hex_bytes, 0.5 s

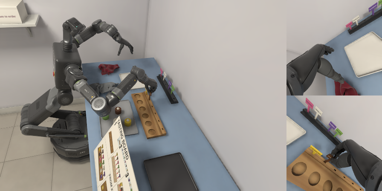R 110 841 1017, 4 100 1, 91 -5 41, 0, tips 15 40 124, 23 55 125, 5 52 126, -10 43 56, -22 42 51. L -95 748 1380, 0 100 0, -92 0 -40, 96, tips 15 12 123, 21 -106 124, 4 -106 125, -13 -107 122, -28 -104 102. Base. Camera 1770, 5 66 75, 100 -7 0

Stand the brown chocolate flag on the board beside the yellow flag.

8067FB895800800800FFF800800800800800800800800800800800800800800800800800800800800800000800800800800800800800800800800800800800800800800800800
